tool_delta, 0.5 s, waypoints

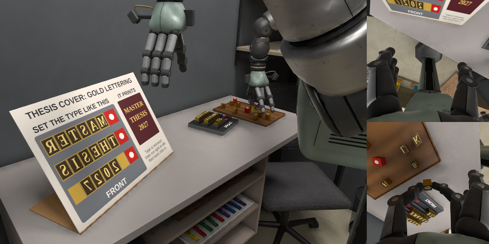R 305 378 1089, 2 100 -5, 37 -5 -93, 14, tips 0 -17 144, 23 86 142, 0 14 146, -23 87 141. L -28 137 619, 0 100 0, 38 0 92, 126, tips 0 76 145, 23 -74 147, 0 -74 147, -23 -74 147. Base. Camera 1316, 0 39 92, 100 -1 0

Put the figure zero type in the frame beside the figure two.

R393485500500504446486t500514494i500492504m500479490r500497502 L501500500500500500500 B500500500
